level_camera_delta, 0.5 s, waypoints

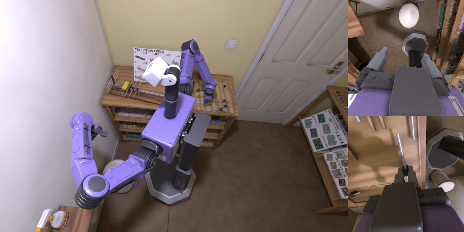R 338 1176 931, 0 100 0, -7 0 -100, 15. L -379 910 421, 0 100 0, 41 0 91, 94. Base. Camera 1233, 5 83 55, 100 -6 0

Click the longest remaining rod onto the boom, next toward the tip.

R339437596500446500485 L499500500500500500500 B500500500
